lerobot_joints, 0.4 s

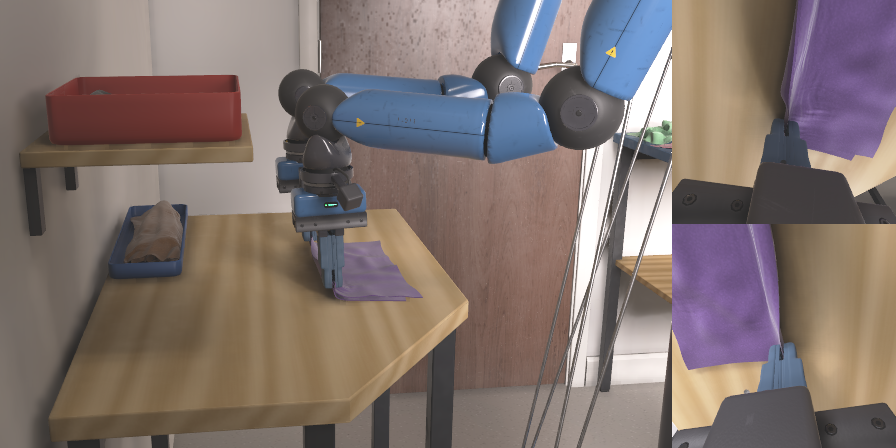R joints -1 9 86 0 -98 -91, 484 -209 27, -4 0 -100, 100 3 -4, 2. L joints -26 16 77 1 -95 -63, 478 18 27, -4 0 -100, -100 -2 4, 3. Torso joints 766. Base. Camera 614 1100 402, -13 -96 -27, -99 13 0
{"right_j1.pos": -0.9, "right_j2.pos": 9.1, "right_j3.pos": 86.3, "right_j4.pos": 0.1, "right_j5.pos": -97.7, "right_j6.pos": -90.7, "right_grip.pos": 2, "left_j1.pos": -26.0, "left_j2.pos": 15.6, "left_j3.pos": 77.4, "left_j4.pos": 0.9, "left_j5.pos": -95.3, "left_j6.pos": -62.7, "left_grip.pos": 3, "t1.pos": 765.9, "forward.pos": 0.0, "left.pos": 0.0, "turn_left.pos": 0.0}

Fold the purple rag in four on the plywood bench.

{"right_j1.pos": -0.9, "right_j2.pos": 13.9, "right_j3.pos": 78.9, "right_j4.pos": 0.2, "right_j5.pos": -95.9, "right_j6.pos": -90.7, "right_grip.pos": 28, "left_j1.pos": -24.5, "left_j2.pos": 20.5, "left_j3.pos": 69.5, "left_j4.pos": 1.0, "left_j5.pos": -92.8, "left_j6.pos": -64.2, "left_grip.pos": 27, "t1.pos": 765.9, "forward.pos": 0.0, "left.pos": 0.2, "turn_left.pos": 0.0}
